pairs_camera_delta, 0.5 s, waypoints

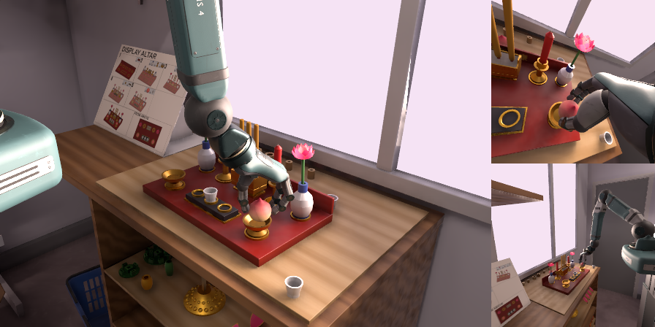R 29 82 810, -10 83 55, 98 -1 20, 38, tips 15 19 125, 24 71 126, 7 72 125. Base. Camera 509, 1 -91 -42

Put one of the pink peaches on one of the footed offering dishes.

position x=-7 y=+12 z=+10 rotation rx=+0.0 ry=-0.8 rz=+0.1 grip=-15 thumb thumb_x=+0 thumb_y=+9 thumb_z=-1 index index_x=-1 index_y=-4 index_z=-1 middle middle_x=+0 middle_y=-4 middle_z=-1 | base forward=+0 left=+0 turn_left=+0.0
